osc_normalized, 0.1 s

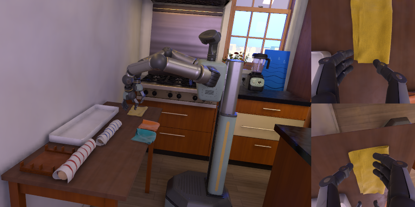R 596 -97 57, -9 7 -99, -99 4 10, 48, tips 0 -34 145, 23 32 147, 0 32 147, -23 32 147. L 601 107 56, -8 -31 -95, -100 8 5, 49, tips 0 34 145, 23 -32 147, 0 -32 146, -23 -32 147. Base. Camera 232 1675 545, 11 -96 -27, -99 -14 8

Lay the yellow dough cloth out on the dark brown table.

[0.012, 0.000, 0.013, 0.000, 0.000, 0.000, 0.23, 0.000, 0.000, 0.000, 0.000, 0.000, 0.000, 0.000, 0.000, 0.000, 0.000, 0.000, 0.000, 0.009, 0.007, 0.014, 0.006, 0.011, -0.002, 0.23, 0.000, 0.000, 0.000, 0.000, 0.000, 0.000, 0.000, 0.000, 0.000, 0.000, 0.000, 0.000, 0.000, 0.000, 0.000]
